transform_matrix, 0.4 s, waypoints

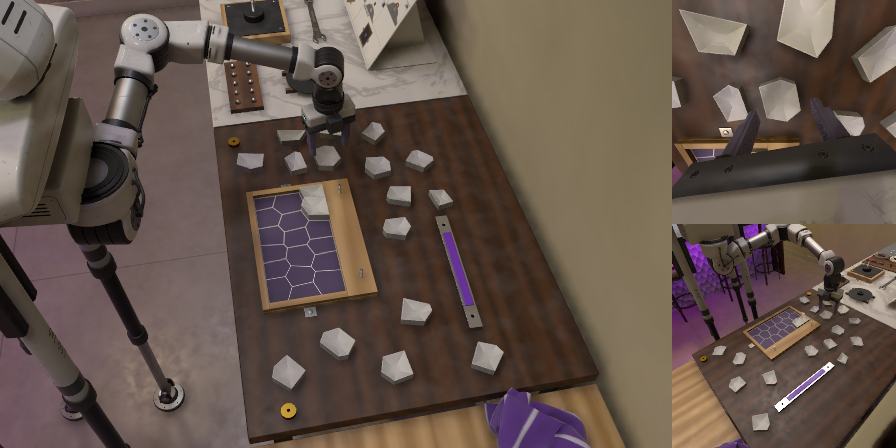R 649 348 53, 0 0 -100, 95 32 0, 70. Base. Camera 574 -752 1154, 5 62 -78, 100 -8 0
matrix: -0.321 0.947 0.001 0.649 0.947 0.321 0.001 0.348 0.001 0.001 -1.000 0.053; gripper: 0.070
base: 0.000 0.000 0.000

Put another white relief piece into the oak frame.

matrix: -0.329 0.944 0.001 0.643 0.944 0.329 0.001 0.349 0.001 0.001 -1.000 0.048
